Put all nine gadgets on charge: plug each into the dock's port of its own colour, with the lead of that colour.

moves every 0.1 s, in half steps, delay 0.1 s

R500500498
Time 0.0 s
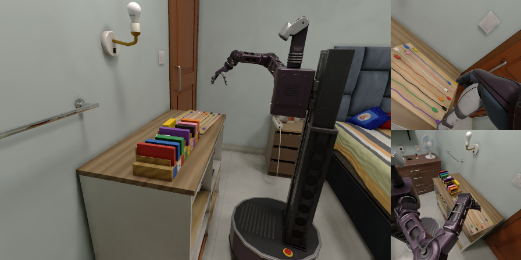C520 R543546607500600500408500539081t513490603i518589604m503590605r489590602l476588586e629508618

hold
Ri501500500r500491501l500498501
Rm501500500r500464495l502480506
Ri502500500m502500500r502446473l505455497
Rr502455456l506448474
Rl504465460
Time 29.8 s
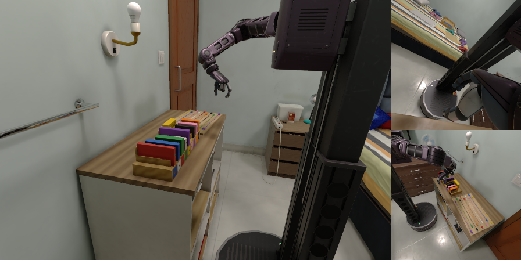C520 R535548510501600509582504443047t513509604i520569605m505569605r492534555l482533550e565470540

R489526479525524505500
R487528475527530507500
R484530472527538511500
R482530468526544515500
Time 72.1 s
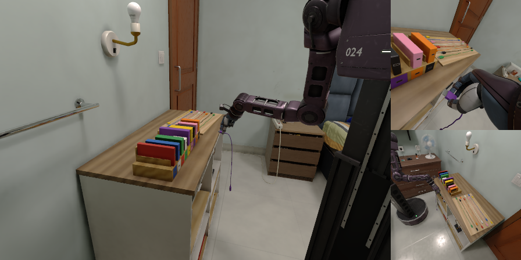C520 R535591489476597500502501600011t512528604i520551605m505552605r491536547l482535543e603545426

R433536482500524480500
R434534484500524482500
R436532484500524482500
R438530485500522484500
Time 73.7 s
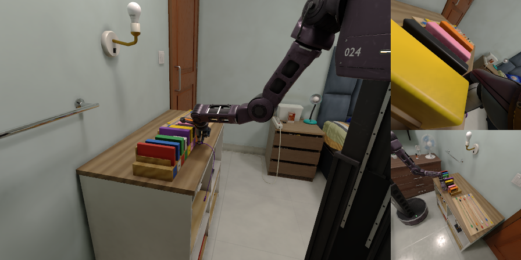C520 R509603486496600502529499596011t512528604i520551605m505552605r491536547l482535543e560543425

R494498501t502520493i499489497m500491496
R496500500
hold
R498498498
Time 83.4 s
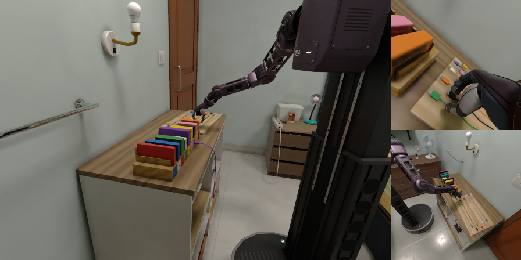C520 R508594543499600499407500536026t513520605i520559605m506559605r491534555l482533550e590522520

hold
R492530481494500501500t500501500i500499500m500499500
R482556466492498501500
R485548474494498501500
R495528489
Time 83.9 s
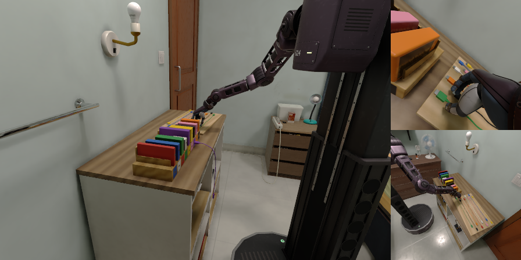C520 R507600539499600495407501536025t513520605i520558605m506558605r491534555l482533550e586525517

R502516496
R502508498
R500504498
R500502498
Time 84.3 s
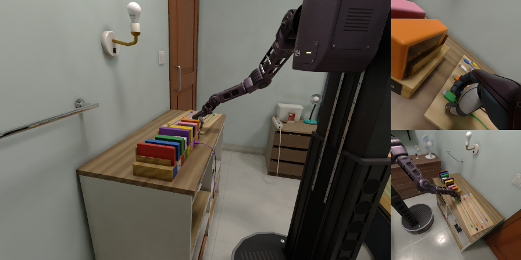C520 R506604538499600494407501535024t513521605i520558605m506558605r491534555l482533550e583527514

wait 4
R502502498m499500501
hold
Rm499501501
hold
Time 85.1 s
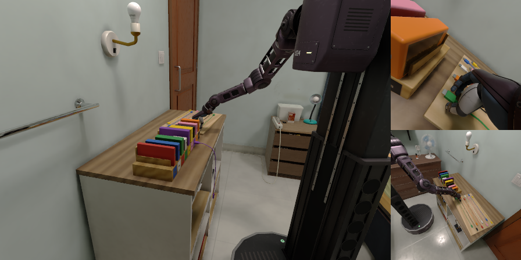C520 R506605538498600494406501535024t513521605i520558605m505557605r491534555l482533550e583527514

hold
R502502496t500505500i500495500m500495500
hold
R502502496t500505500i500494500
Rt500505500i500494500m500494500
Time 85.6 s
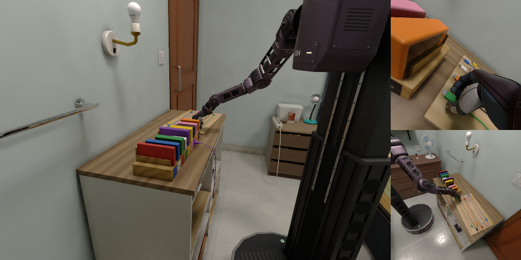C520 R506605538498600494407500535019t513524605i520554606m505556606r491534555l482533550e583527514

Rt500505500i500494500m500494500
Rt499500500i500499500
Rt500500499i500500499m500493499
Rm500493499
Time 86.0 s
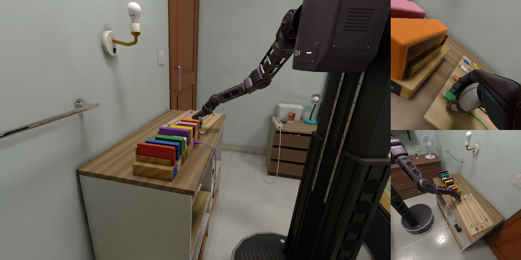C520 R505604538498600495407500536014t513526605i520551606m505553606r491534555l482533550e583527514

Rm500493499
Rt500507498i499496499m500497498
Rt501513497i499493498m500495497r500500498l500500498
Rt501517496i499492498m500494497l501500498
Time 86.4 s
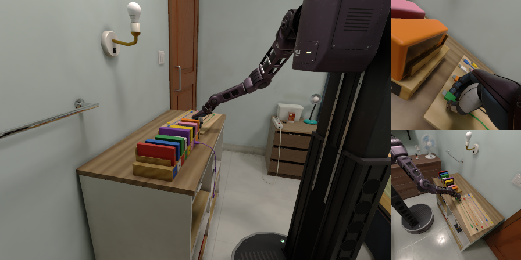C520 R506605538498600495407500535013t513525604i520551605m505551606r491534555l482533550e583527514

Rt501515496m499493497r500500497
Rl501501498
R502502496m499492497r500500498
Ri498492497r500500498l500500498
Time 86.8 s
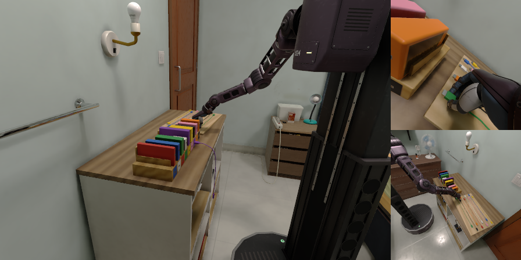C520 R506605538498600494407501536011t512527605i520551606m505551605r491534553l482533548e583527514

hold
R502500496t502516494i498491497r500500498l500500498
R502490496t503520492i498489496m500490495r500500498
R502472500500502500500t503521492r500501498l500501498
R505444509501506506500r500501498
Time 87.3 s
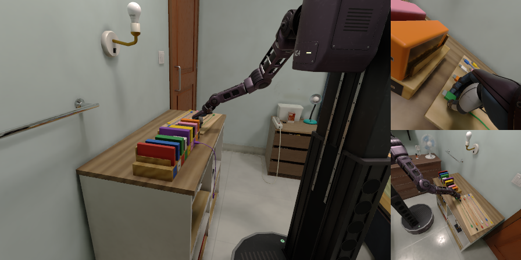C520 R506603538499600494407501536011t512527604i520550605m505551605r492534550l482533545e584527514

R511418521501510512500i498488496
R518402532504516520500
R521396540505522526500
R524392545503526528500
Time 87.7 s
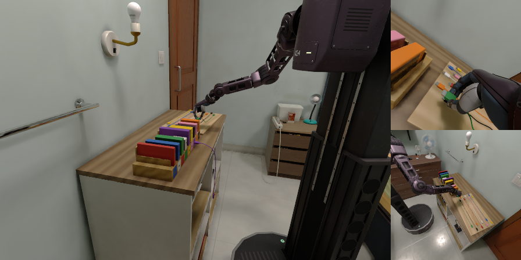C520 R508586544488599497411490544011t512527604i519550606m506551605r492535548l482534544e594522520

R524392547504528530500
R522392550504528530500m499490496r500501499l500501499
R522394550506526530500
R525394553505526528500
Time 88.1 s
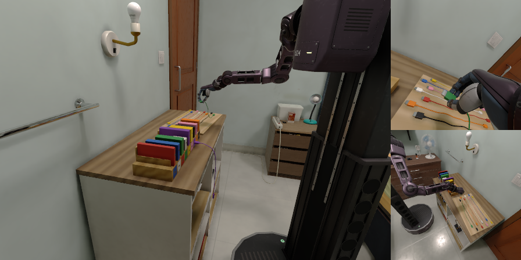C520 R513562555466594504426471560011t512527604i519550606m506551605r492535548l482535543e607520519

R525398555505526528500
R525400559505526528500
R526402561503526528500
R531404559503524524500
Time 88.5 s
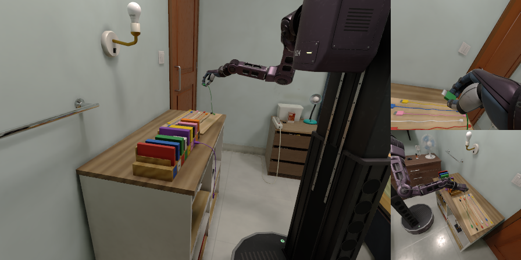C520 R518540568450585515446456571011t512527604i519550606m506551605r492535547l482535543e613522517

R543406555502524518500
R558412549498522514500
R574420543495522511500
R586438530493522505500
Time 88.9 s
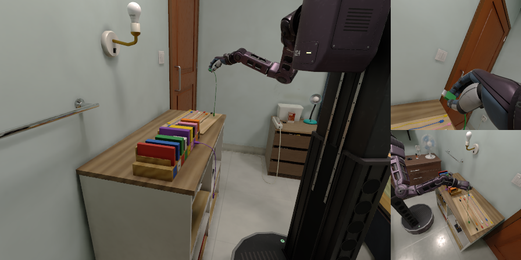C520 R531518581442578525467451580011t512527604i519550606m506551605r492535547l482535543e617519517

R597458516488522499500
R605476501483522492500
R605492489480522486500e556482481
R602508480478522483500e556482479
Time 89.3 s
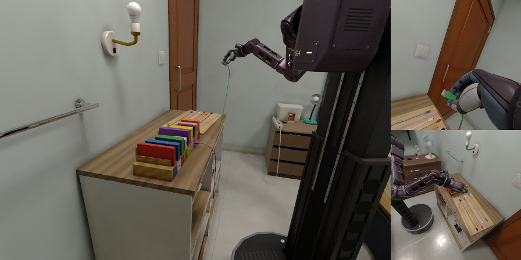C520 R550512583448582525478460589011t512527604i519550606m506551605r492535547l482535543e624517515

R596524474476520481500e551486476
R583550470476518483500e544498466
R571576467478518485500
R550596466480516486500
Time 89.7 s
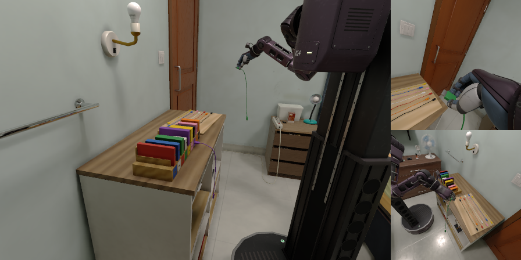C520 R571520578462591516488478597011t512527604i519550606m506551605r492535547l482535543e636515509

R532608464483516490500
R512612464485516492500
R498614464487516494500
R489616463492514497500
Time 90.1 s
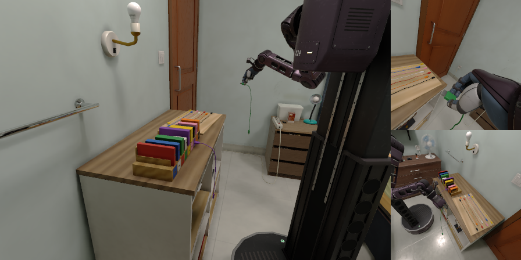C520 R577547569470595508501491600011t512527604i519550606m506551605r492535547l482535543e637526496

R489614461494514499500
R491612463494514501500e474546449
R490612465494514501500e470542451
R492608469496514500500
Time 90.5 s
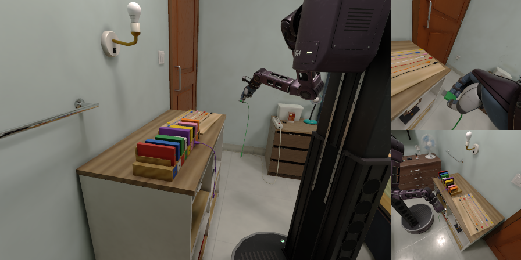C520 R576568563471595507510495599011t512527604i519550606m506551605r492535547l482535543e633534487

R493596473496514500500
R493568479496514500500
R496542486496512500500
R497520492496508500500
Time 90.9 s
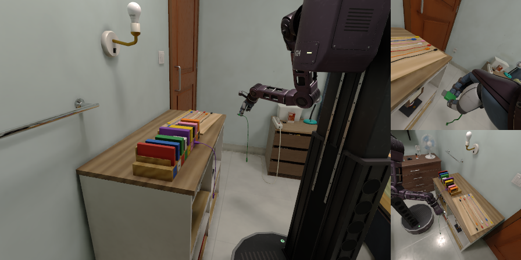C520 R574587558471595507520499598011t512527604i519550606m506551605r492535547l482535543e625542478

hold
hold
hold
hold
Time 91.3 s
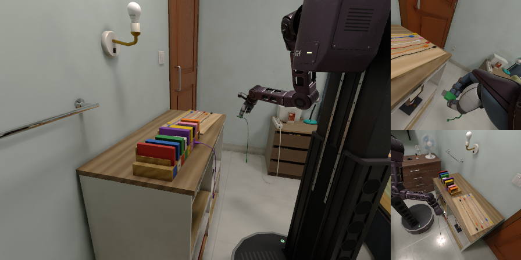C520 R574588557471595506522500597011t512527604i519550606m506551605r492535547l482535543e623543477

hold
R498498500
Rt502521492i499488495m499491496r500501500
R498498498
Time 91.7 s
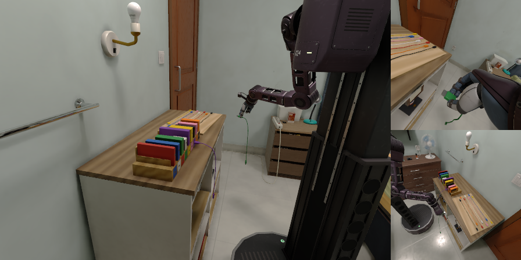C520 R574588557471595506522500597011t512527604i519550606m506551605r492535547l482535543e623543477

hold
hold
Ri497490496
hold
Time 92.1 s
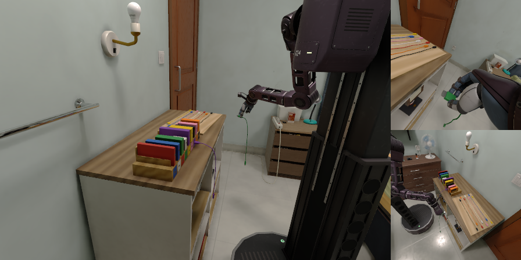C520 R574588557471595506522500597010t511527604i521549605m506551606r492536547l482535543e623543477

hold
B501503501
B503510504
Rt504521492i498489496 B505521509
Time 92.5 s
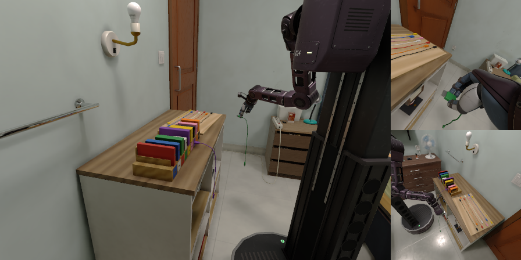C520 R574588557471595506522501598011t511527604i520550605m506551606r492536547l482535543e623543477

R497496492502500500500 B508532513
B511541517
R497496494 B513548520
B514555523
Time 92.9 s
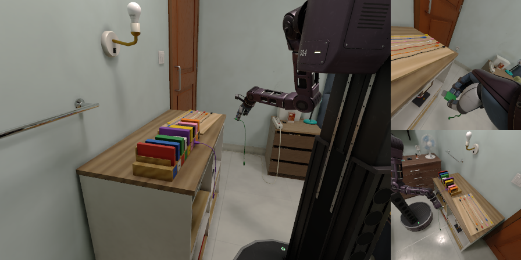C520 R565588539470595505518500598011t512527604i520550605m506551606r492536547l482535543e618543463

B515560525
B515563526
B516565526
B516564526
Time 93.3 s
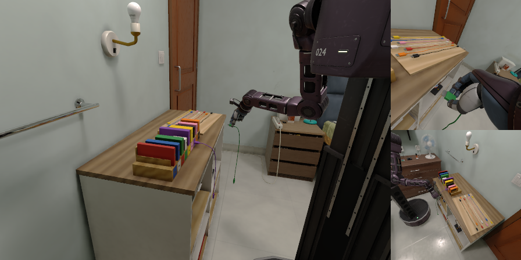C520 R551588509470595503510500599011t512527604i520550605m506551606r492536547l482535543e611543438

B515561526
B514557524
B513552522
B512545519
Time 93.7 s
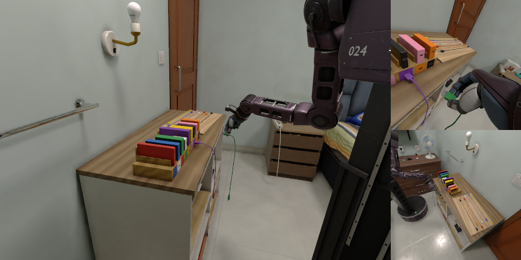C520 R540588477470595501503500600011t512527604i520550605m506551606r492536547l482535543e604543410

B510538516
B508528511
Rt505521492i498488495 B505518507
hold
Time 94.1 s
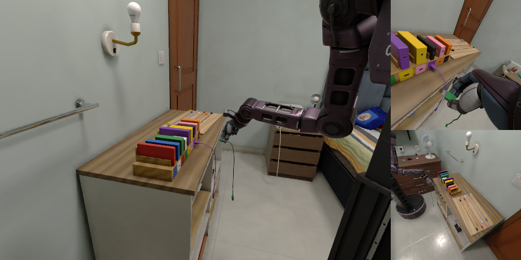C520 R535588458470595500498500600011t512527604i520550605m506551606r492536547l482535543e602543393

hold
hold
hold
hold
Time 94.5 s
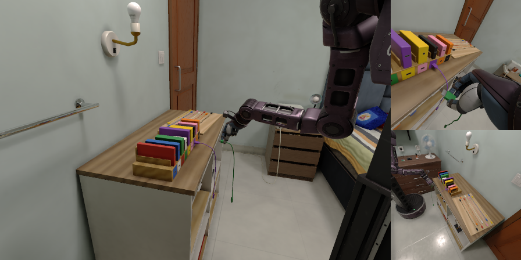C520 R535588458470595499498500600011t513527605i521550605m506551606r492536547l482535543e601543391

hold
hold
hold
hold
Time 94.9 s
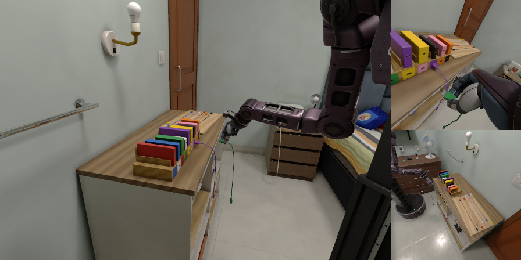C520 R535588457470595499498500600011t513527605i521550605m506551606r492536547l482535543e602543391

hold
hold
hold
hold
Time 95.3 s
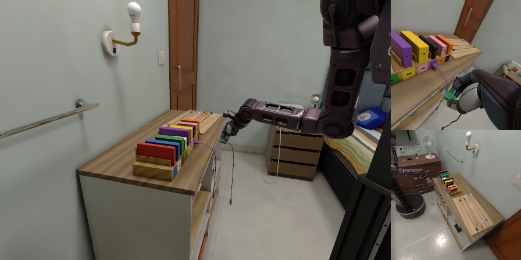C520 R535588457470595499498500600011t513527605i521550605m506551606r492536547l482535543e602543391

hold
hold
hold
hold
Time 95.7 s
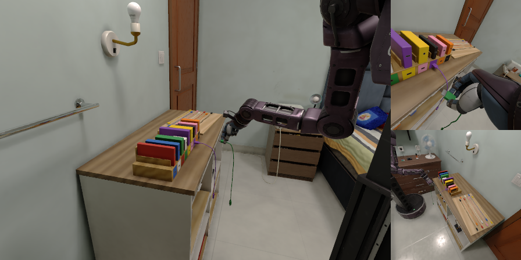C520 R535588457470595499498500600011t513527605i521550605m506551606r492536547l482535543e602543391

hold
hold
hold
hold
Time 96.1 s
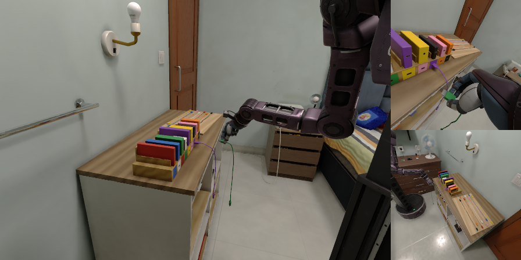C520 R535588457470595499498500600011t513527605i521550605m506551606r492536547l482535543e602543391

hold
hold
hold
Rt503521492m499492497
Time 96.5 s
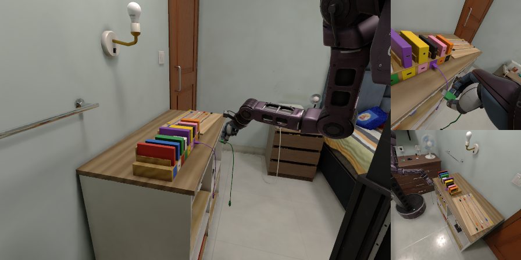C520 R535588457470595499498500600011t513527605i521550605m506551606r492536547l482535543e602543391

hold
hold
hold
hold
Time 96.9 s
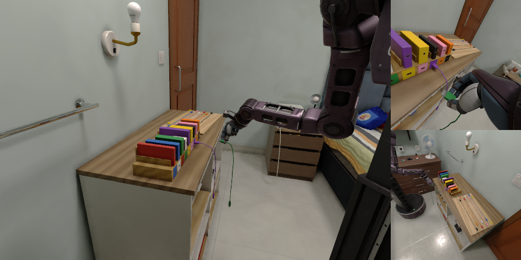C520 R535588457470595499498500600011t513527605i521550605m505551606r492536547l482535543e602543391

hold
hold
hold
hold
R462518488499512490500
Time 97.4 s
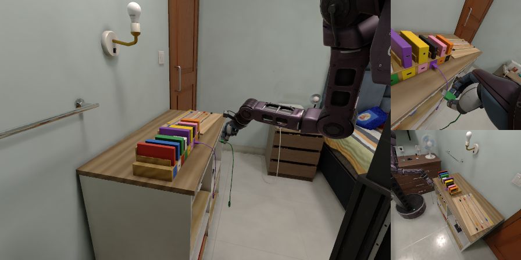C520 R535588457470595499498500600011t513527605i521550605m505551606r492536547l482535543e602543391

R425536479498522482500
R406542473497526478500
R406540473499526478500
R411538477499526478500
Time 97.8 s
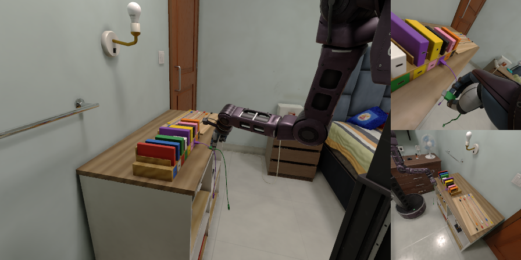C520 R520596453482598501514501599011t513527605i521550605m505551606r492536547l482535543e584547389

R417534480498524480500
R428524489498516486500
R445514499501508494500
R470504502
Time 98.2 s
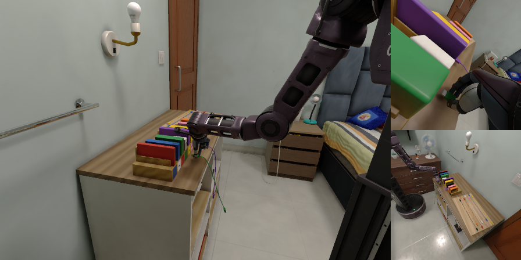C520 R504603451495600502528499596011t513527605i521550605m505551606r492536547l482535543e557545389

R486498502500500500500
hold
hold
R500500498
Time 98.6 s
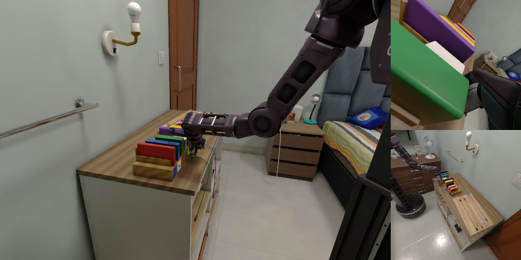C520 R500603451495600502528499596011t513527605i521550605m505551606r492536547l482535543e552543390

hold
hold
hold
hold
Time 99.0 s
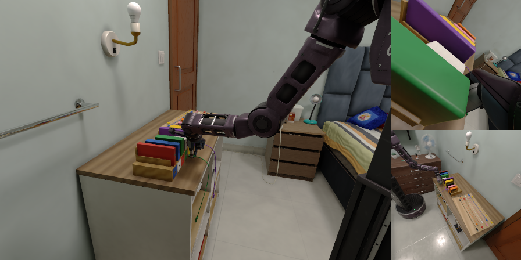C520 R500603451495600502528499596011t513527605i521550605m505551606r492536547l482535543e552543390

hold
R498498500
R496496502
R494496501
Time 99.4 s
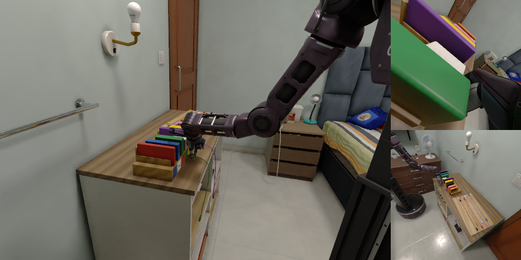C520 R500603451495600502528499596011t513527605i521550605m505551606r492536547l482535543e551543390

R494498499
hold
R498498500
hold
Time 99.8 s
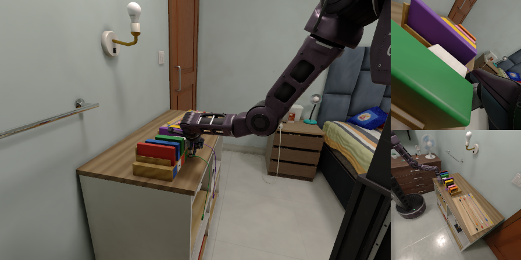C520 R499603452495600502528499596011t512527605i521550605m505551606r492536547l482535543e550542391

R500496500
R500496498
R497498494
R497500492
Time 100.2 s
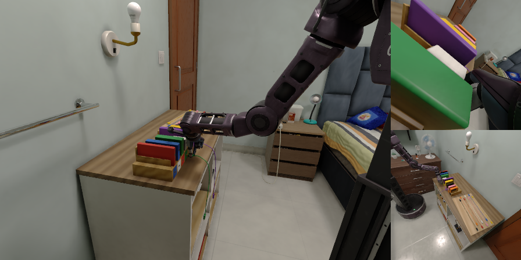C520 R499602452495600502528499596011t512527604i521550605m505551606r492536547l482535543e550542391

hold
R500502496
R500504498
R500502502
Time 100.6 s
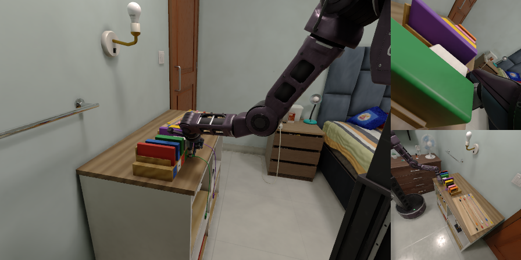C520 R499603451495600503528499596011t513527605i521550605m505551606r492536547l482535543e550542390

R500500504
R500498504
R500496504
hold
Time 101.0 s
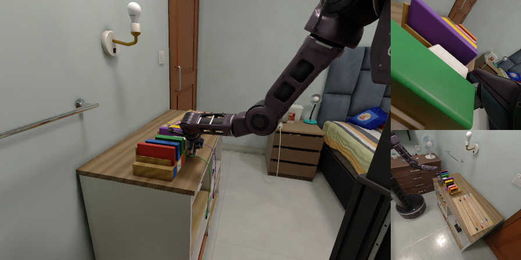C520 R499603452495600502528499596011t511527604i520549605m505551606r492536547l482535543e550542391

R502498502
hold
Rt507521492m499490496
hold
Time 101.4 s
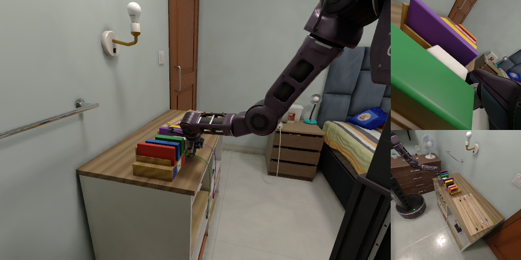C520 R499603452495600502528499596010t511527604i521549605m505552606r492536547l482535543e550542391

hold
hold
hold
R500498496
R497498492t507526489i496485494m500489495
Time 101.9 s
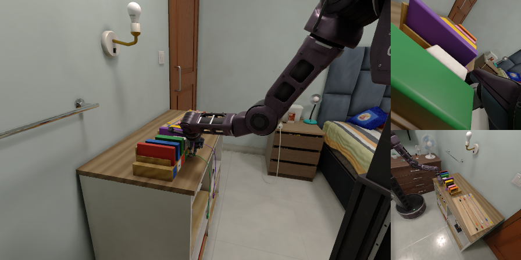C520 R499603453495600502528499596010t512527604i521549605m504551606r492536547l482535543e550542391

R493500491t507528488i496484493
R489500493t507528487i496482492m501488494
R485500496
R480498498
